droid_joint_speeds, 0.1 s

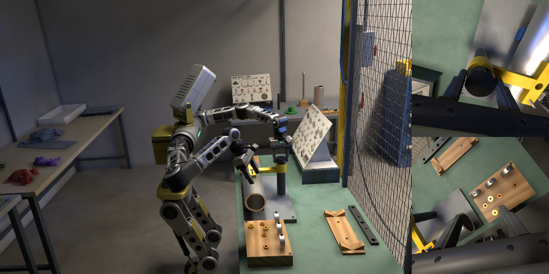R joints 93 83 -68 125 -91 92 61, 392 -340 1099, 41 0 -91, -31 -94 -14, 68. L joints 100 1 -97 56 -78 90 154, 526 -17 1018, 0 0 -100, -99 -15 0, 51. Torso joints 423. Base. Camera 416 -1629 1775, -15 92 -35, 99 13 -10

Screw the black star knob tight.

[0.00, 0.00, 0.00, 0.00, 0.00, 0.00, 0.00, 0.38, -0.04, 0.00, 0.09, -0.01, -0.09, 0.04, -1.84, 0.66, 0.000, 0.000, 0.000, 0.00]
